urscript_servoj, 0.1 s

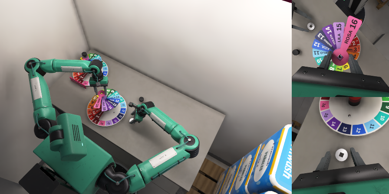R joints 91 28 -105 103 -66 54 -57, 491 17 53, -26 47 -84, 87 50 1, 58. L joints 111 57 -99 117 -61 91 -83, 458 234 228, -21 -16 -97, -60 80 0, 48. Torso joints 617. Base. Camera 14 -452 1371, 43 31 -84, 58 -82 -1
servoj([1.5803, 0.4939, -1.8366, 1.8047, -1.1521, 0.9387, -0.9917]) # right
rq_move(120) # right
servoj([1.9427, 0.9919, -1.7324, 2.0369, -1.0637, 1.5838, -1.4506]) # left
rq_move(143) # left
set_torso([0.617])
set_base([0.000, 0.000, 0.0000])

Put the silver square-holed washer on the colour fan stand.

servoj([1.5802, 0.4945, -1.8359, 1.8036, -1.1512, 0.9399, -0.9928]) # right
servoj([1.9427, 0.9916, -1.7321, 2.0367, -1.0630, 1.5829, -1.4496]) # left
rq_move(157) # left
set_base([0.000, 0.000, -0.0003])
